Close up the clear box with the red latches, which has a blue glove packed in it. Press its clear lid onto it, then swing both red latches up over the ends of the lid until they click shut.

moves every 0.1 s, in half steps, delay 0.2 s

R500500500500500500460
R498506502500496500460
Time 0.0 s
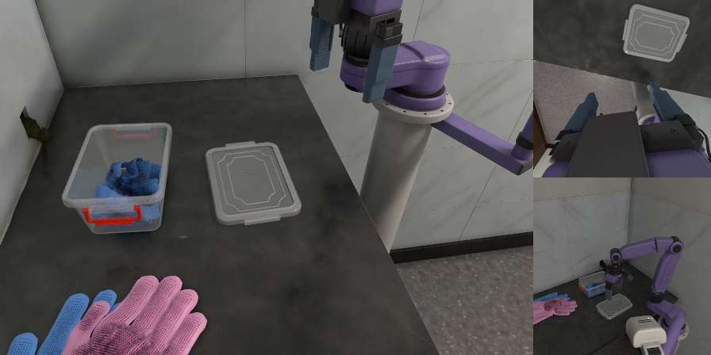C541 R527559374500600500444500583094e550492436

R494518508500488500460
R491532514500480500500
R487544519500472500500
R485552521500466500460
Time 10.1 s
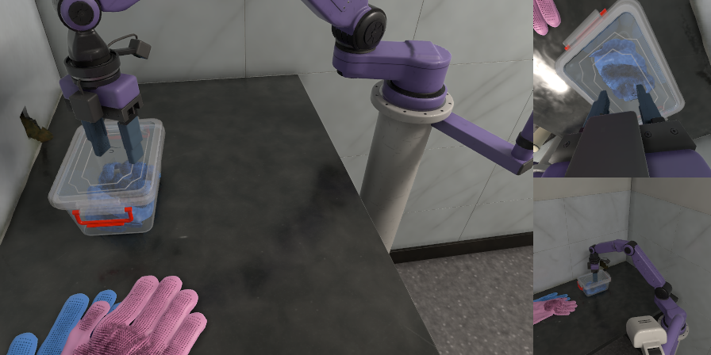C541 R444595379502600500405502532050e497516412

R500532498
R502516498
R504514500
R506514500
R508516500
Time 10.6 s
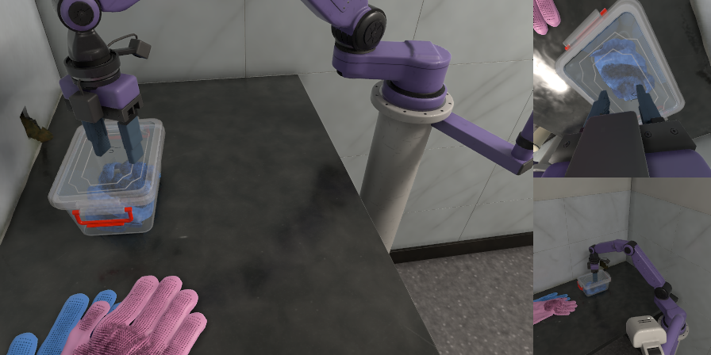C541 R444595379501600500405501532049e498516412

R508516500500500502500
hold
hold
R506514500502500496500
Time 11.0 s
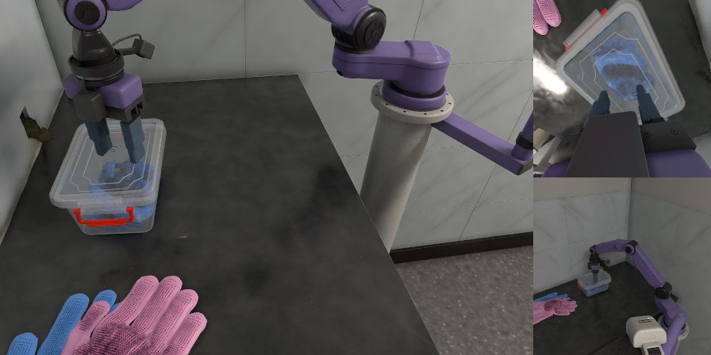C541 R445595379500600500405500532049e499515412

R508510500502500490500
R506506500502498490500
R504504500502498494500
hold
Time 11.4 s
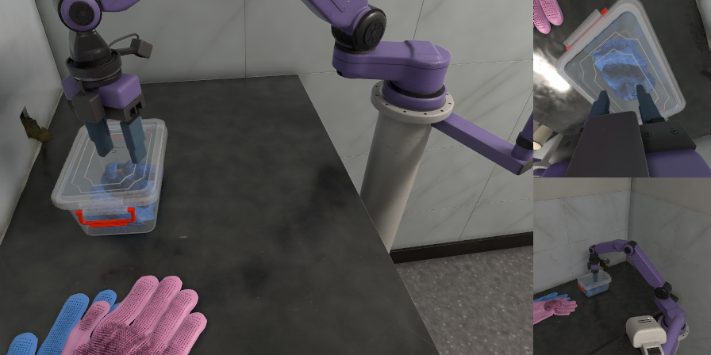C541 R445595379505600500405505532050e497517411

hold
R502498500500500498500
R504490500500498498472
R514486501500486500500
R526484503500474500500
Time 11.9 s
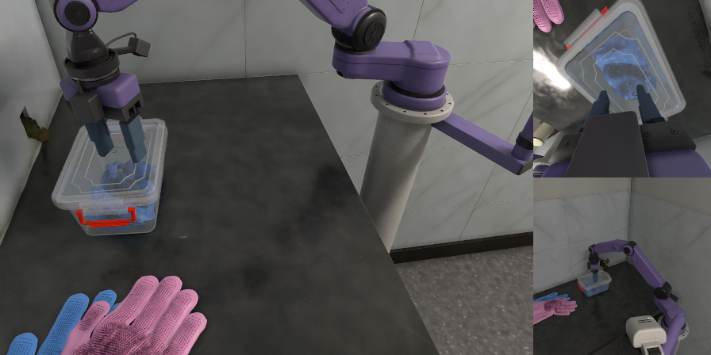C541 R446594379506600501405506532050e497516411

R532486502498468502500
R536490504498466502500
R538496504498466502500
R534500502498468502500
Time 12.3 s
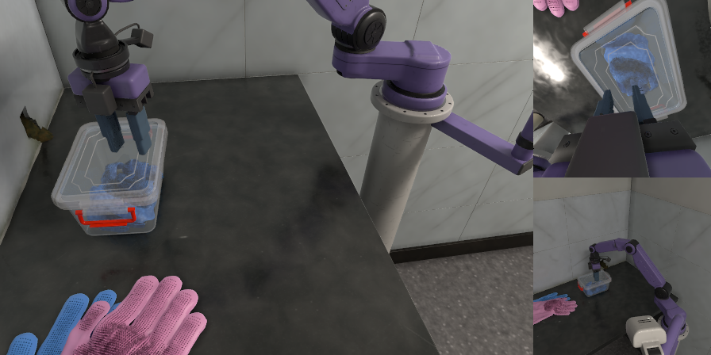C541 R452591379505600501401505509022e503511413

R526500503498476500500
R518502501500484500500
R510502502
R504500500500498500500
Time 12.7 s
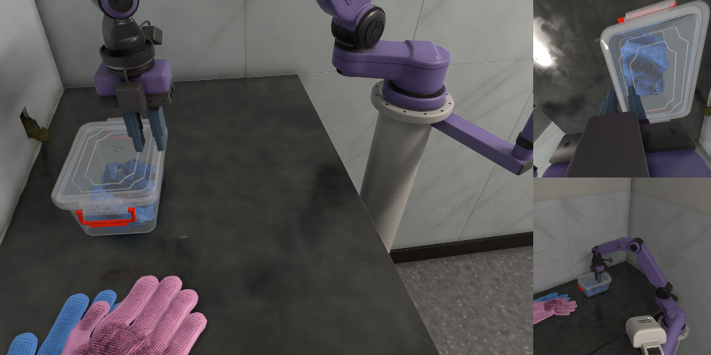C541 R458591380504600501400504492022e507508415

R500500500
hold
hold
R500506500
R500510500498500502500
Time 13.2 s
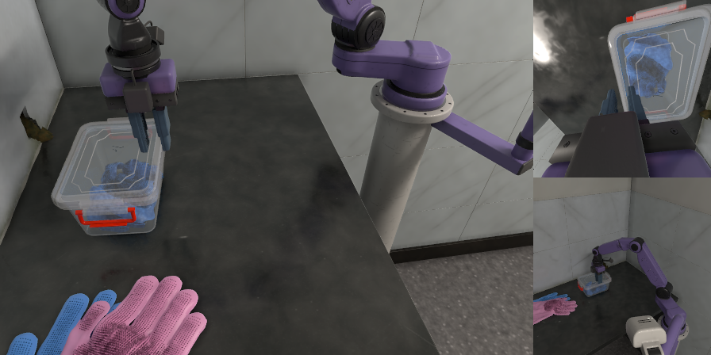C541 R459591380504600501401504489022e507508415

R500514500
R500512500498500502478
R502508500
R500504500
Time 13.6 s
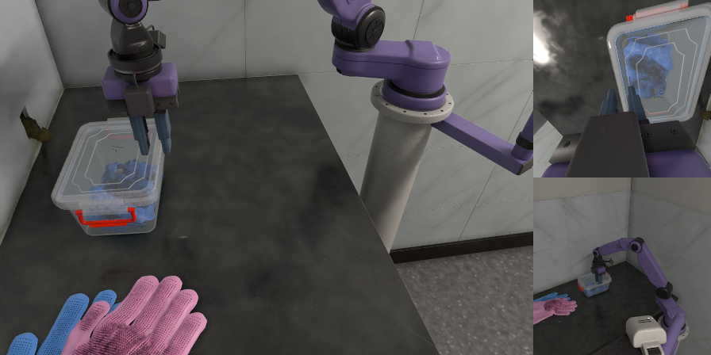C541 R459594380503600500401503489022e507508415

R500502500
hold
hold
hold
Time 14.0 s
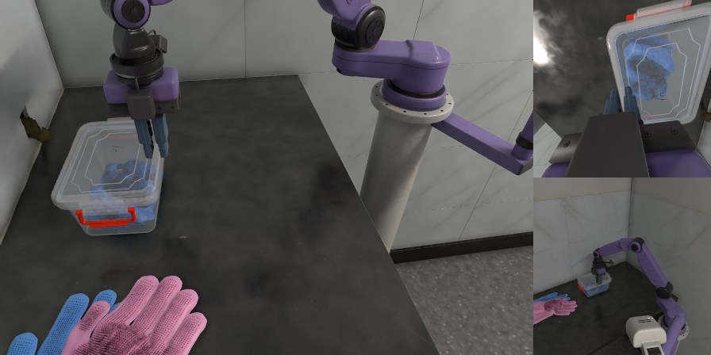C541 R459595380502600500401502489011e507508415

hold
R504494504496502506500
R508492506493502514500
R506498504
R502508500
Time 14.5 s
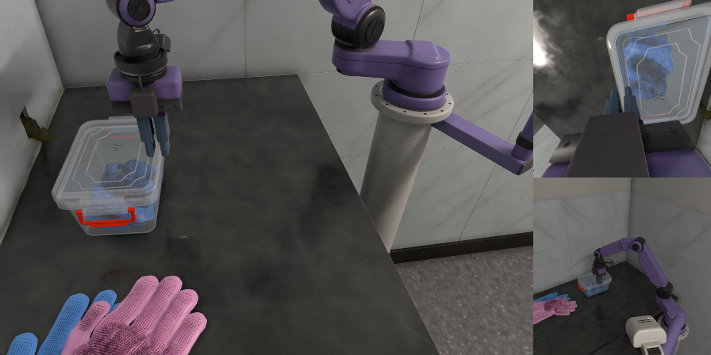C541 R460594380497600497401497490011e510506418

R498508496
R496504494
R494500494
R496500496
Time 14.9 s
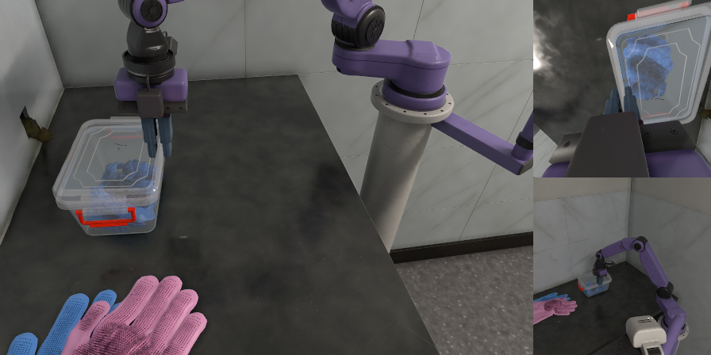C541 R460595380496600496401496490011e510506417

R498502498502500498500
R498504498504500496500
R498504498504500496500
R498504498504500496500
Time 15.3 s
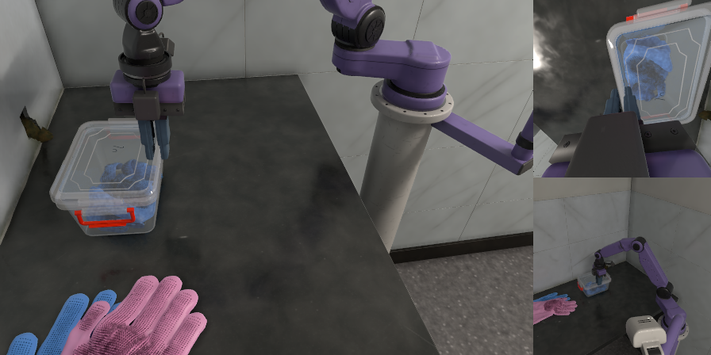C541 R459595379498600498401497490011e508507416

hold
hold
hold
R502502500500500500515
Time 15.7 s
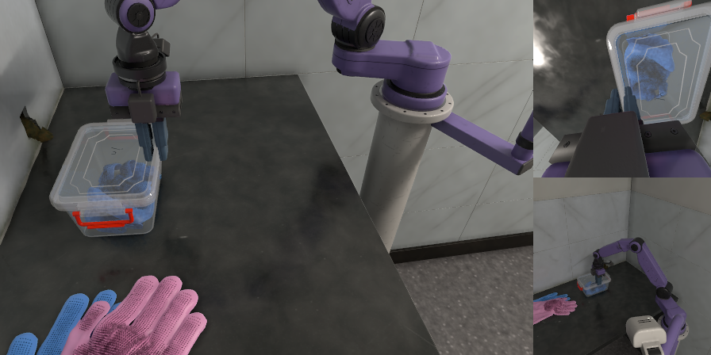C541 R459596379499600499400499490011e507508415

R500500500
hold
R500500500
hold
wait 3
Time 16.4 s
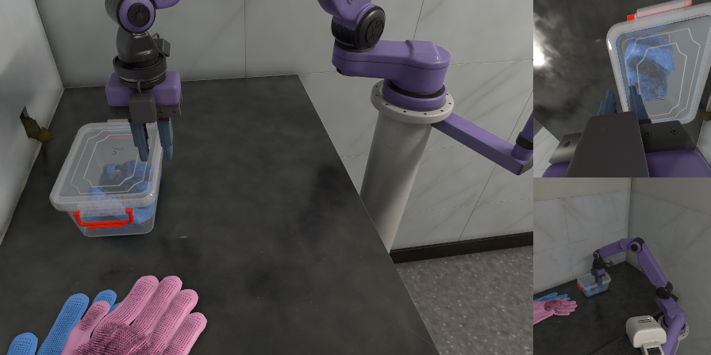C541 R459596379499600499400499490026e507508415

R500488500
R498478500500502500524
R486480499500510500500
R470486497500520500500
R462494498500528498500
R460498496500530498500
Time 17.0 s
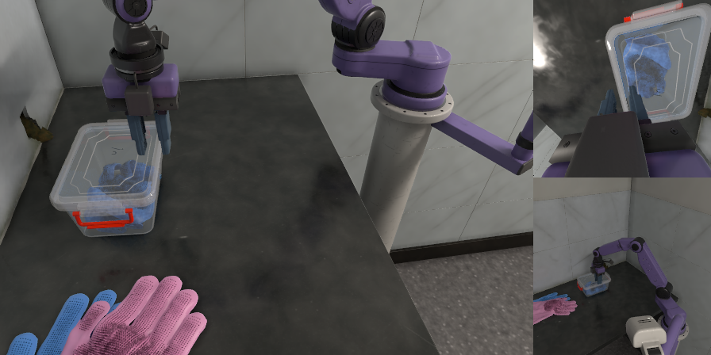C541 R457592379499600499400499496034e507508415

R458502496500530500500e472528493
R458506498502528500500
R462510498502528500500
R468512496500524500500
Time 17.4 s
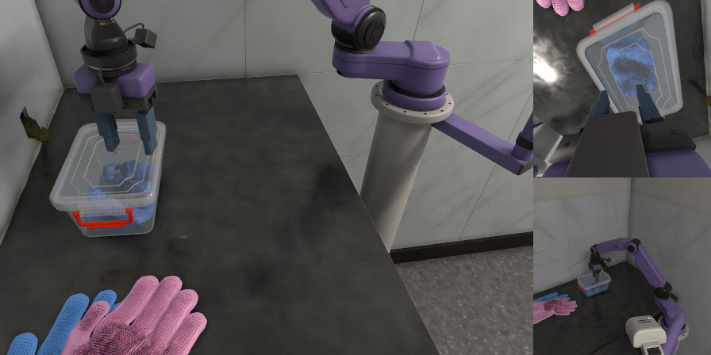C541 R448592378500600500402500518050e500514413

R480518497500514502500
R494524498
R500526500
R500526502
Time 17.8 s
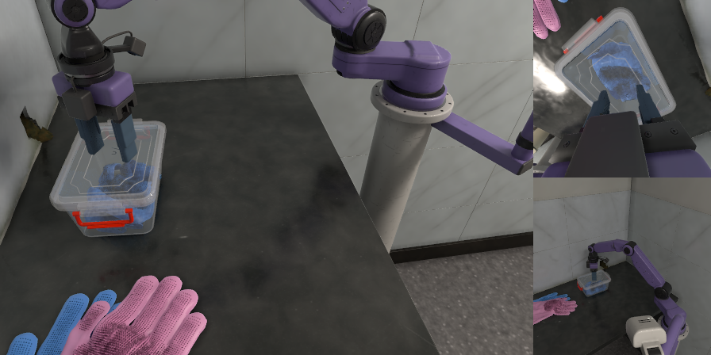C541 R442596377500600500405500532050e497518411

R500534500
R500542502500500498500
hold
hold
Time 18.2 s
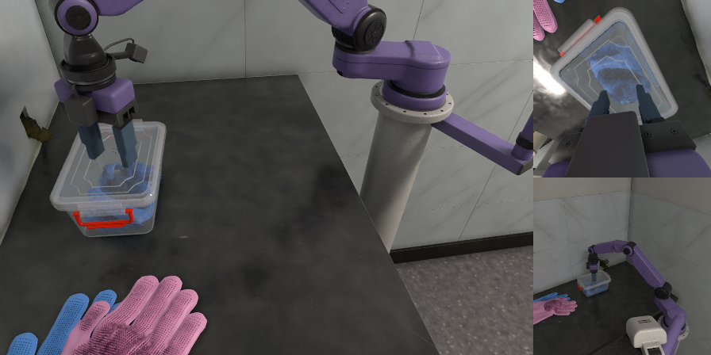C541 R442596377500600499405500532050e496518411

R500524500
R502506502500502500500
R506486510492508504500
R511466521486514507500
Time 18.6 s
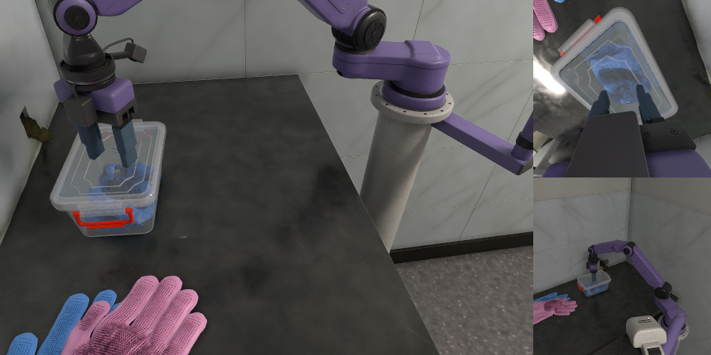C541 R442596377500600500405500532050e497517411

R518464535481520511500
R524476543477524513500
R527490553475524513500
R529500557475524511500
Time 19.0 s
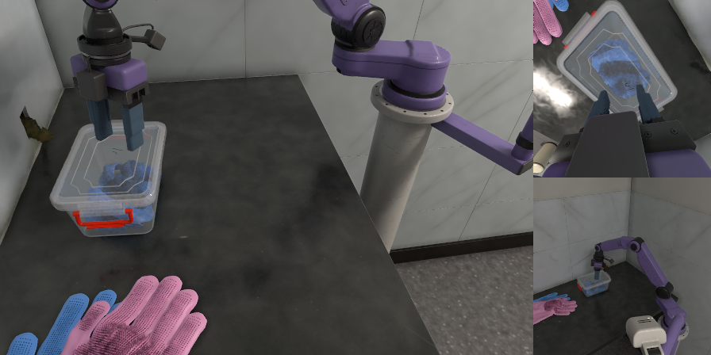C541 R446590384491599487411498546050e505507422

R529504561475526511500
R531504561475526511500
R531504561477524513500e546472548
R529504559477524513500e544476542
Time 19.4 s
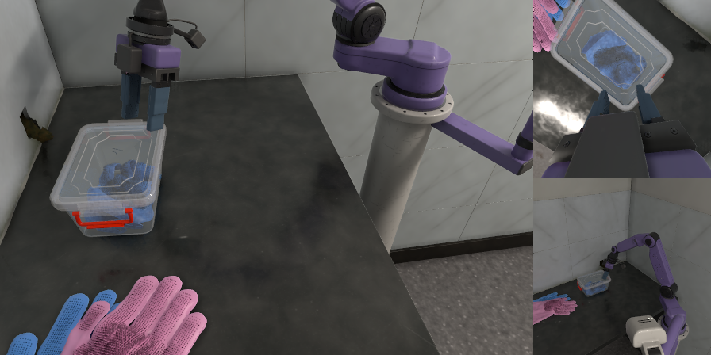C541 R452590397478593470422501562050e516499437

R525504551480520509500e534486540
R518506543482518507500e524494537
R516506535484516509500e519496529
R511510527486514509500e511498519
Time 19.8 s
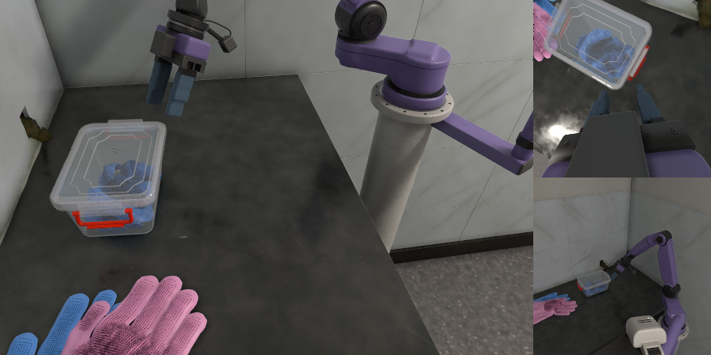C541 R457591409465585461432506573050e524496446

R507514516486512507500e498500508
R503516512488512505500e492502502
R502516510488512505500e490504502
R500520506486514507500e482506497
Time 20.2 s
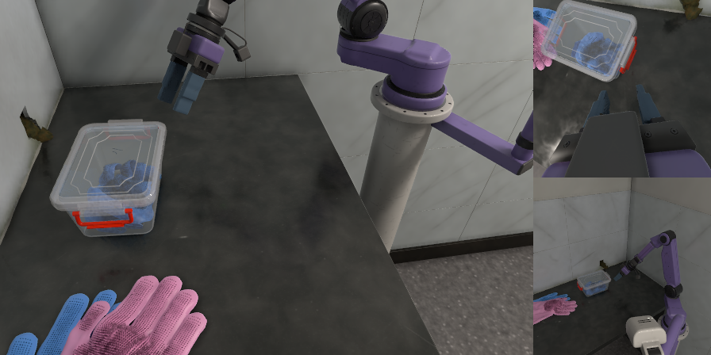C541 R459594413457579457440510579050e524496448

R494526500486514509500e469510489
R492528498486514509500e459514484
R490532498486516509500e451520480
R488542495482520509500e429532475
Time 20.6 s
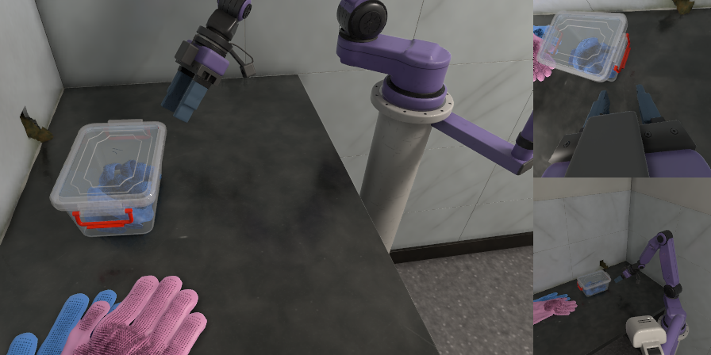C541 R459599414448572454447516584050e518498447

R488546495481522511500
R490536496484518509500
R492522500490510506500
R496510500494504504500
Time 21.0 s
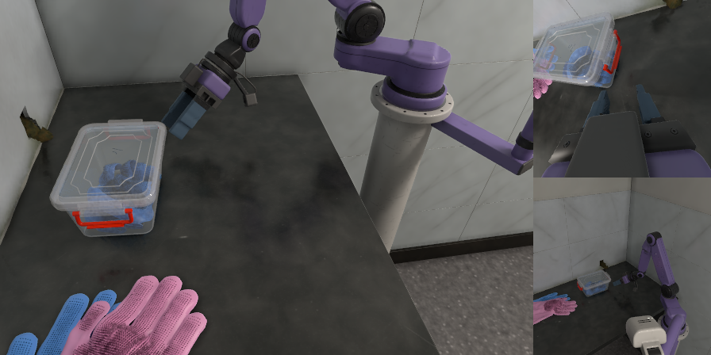C541 R456609413436561454459524588050e503506441

hold
hold
R490502492502500498500
R479502485
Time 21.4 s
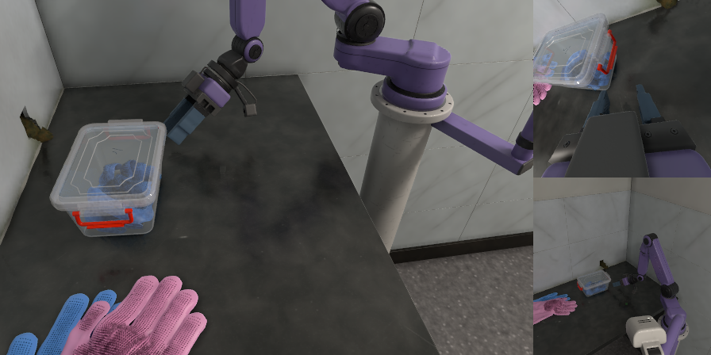C541 R456609413435560453460525588050e500508441

R475502483
R475502485
R477500489
R482498495
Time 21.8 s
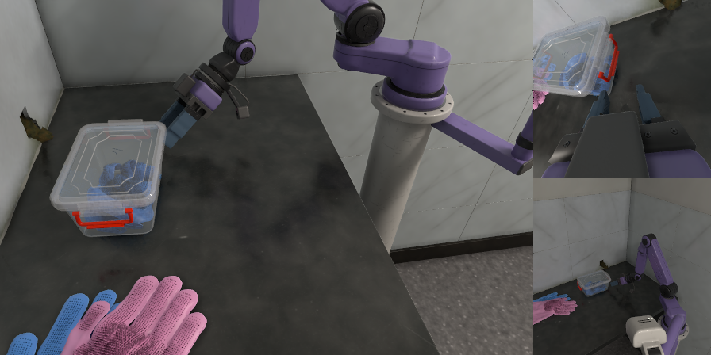C541 R450610409435561454460524588050e499509439

R486500499
R488500501
R492498510
R497494520
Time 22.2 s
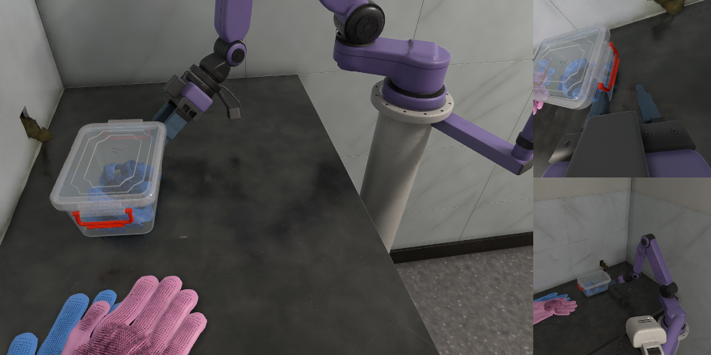C541 R447610409435561454460525588050e499509438

R497488524
R499484520
R497478516
R497478516
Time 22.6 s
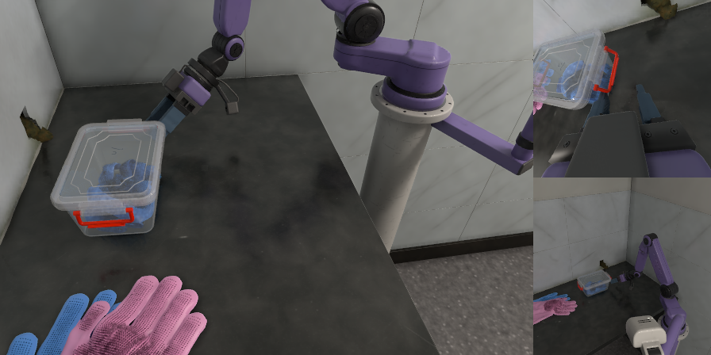C541 R447607414435561454460524588050e501508442

R489494523
R481508527
R481498515e490502504
R486482499
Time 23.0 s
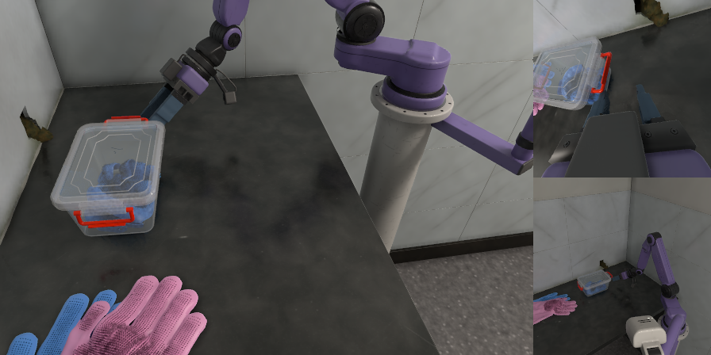C541 R444606418435561454460524588050e502507446

R493476488
R497476486
R501478482
R501480482
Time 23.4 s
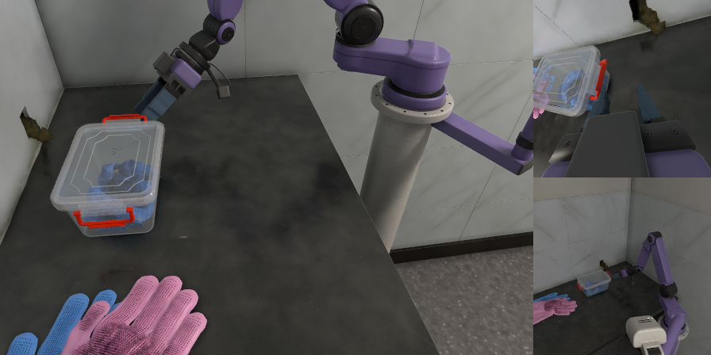C541 R442601417435561454460525588050e504504445

R501484480
R501488480
R501492488
hold
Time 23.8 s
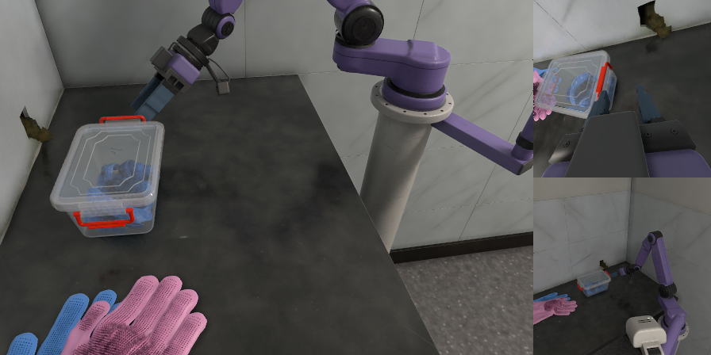C541 R443598413435561454460524588050e508502442

hold
hold
R510480506504506492500
R520462505507512486500
R521456487511516481500
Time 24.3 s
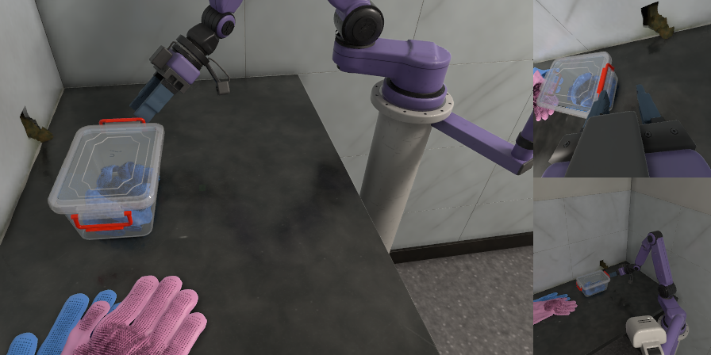C541 R443597413436561454461525589050e511500442

R519462469513518479500
R510474465509516484500
R505490472506510490500
R501498474504506494500
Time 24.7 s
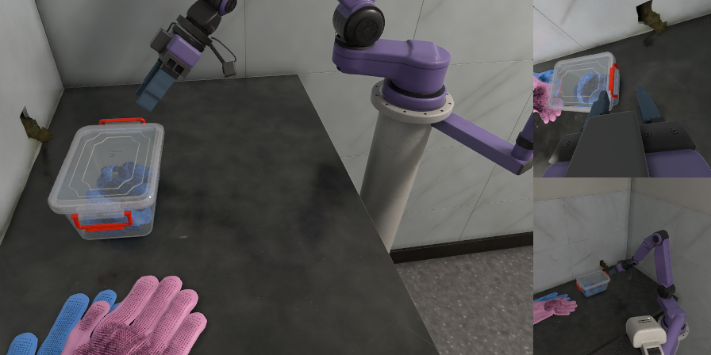C541 R447588408440574469477521595050e524495438

R499498474504506496500e498504496
R495496476504506496500e494508508
R499498476504506494500e494510508
R503498474504504492500e496508496
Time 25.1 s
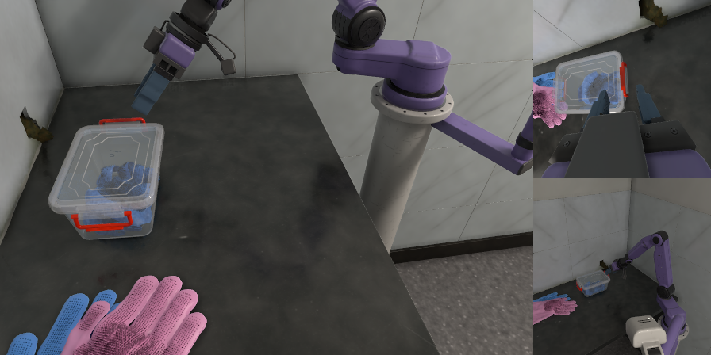C541 R447587402442577474482519597050e524495437

R502496464504504490500
R501494436507512486500
R502492410511518479500
R507492400513520477500
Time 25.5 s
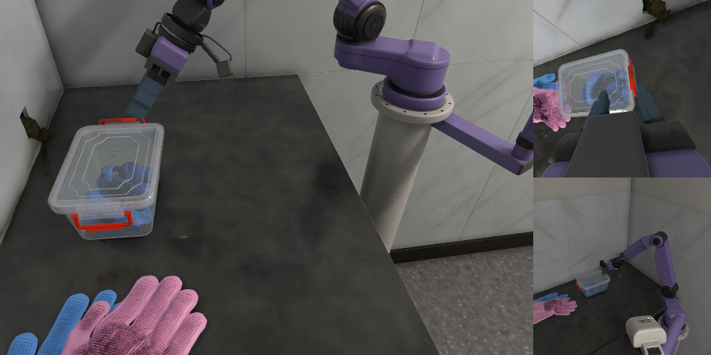C541 R447586393447583481490516598050e522497433

R515496399515520479500
R523500403516516493500
R530506408518512509500
R540514410519508519500
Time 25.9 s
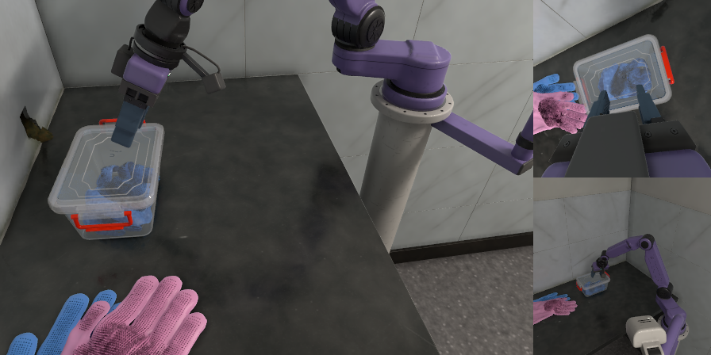C541 R450585374457590495504507600050e518501414

R546518412519506521500
R546522416519506523500
R542526424517506523500
R529538443517506523500
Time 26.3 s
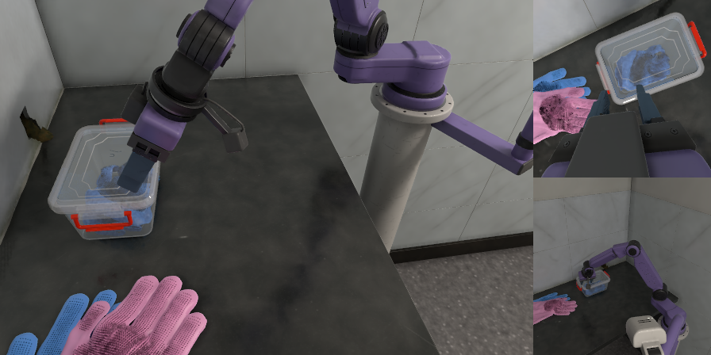C541 R460589352444582513511492599050e522507394

R514552463519506521500
R501568486519506521500
R490572500517506519500e489570446
R488558505513504515500
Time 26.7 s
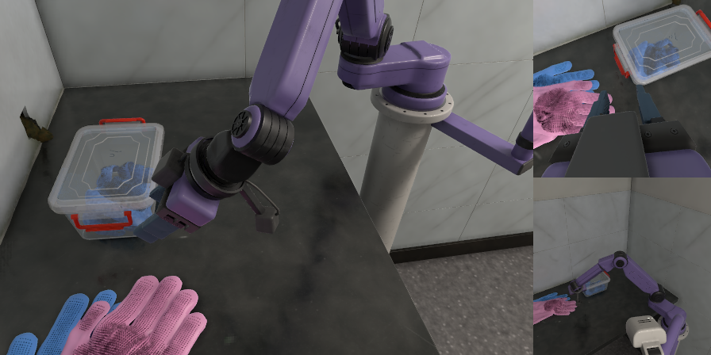C541 R464598343433570525517482597050e523518376

R492540506508502510500
R496520504
hold
R500500500500500500500
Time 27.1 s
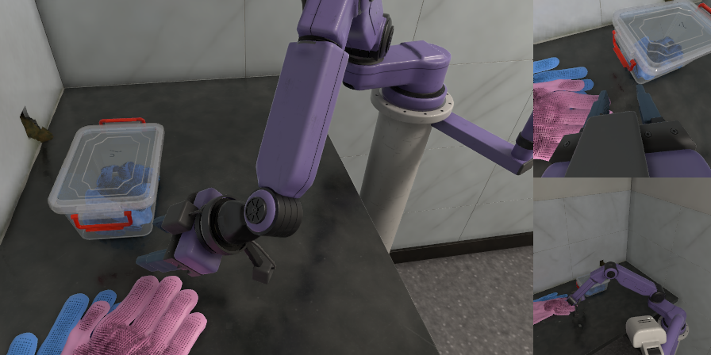C541 R462609344427561533522475594050e522527370

hold
R498500500
R488500505
R478502509
R473502513
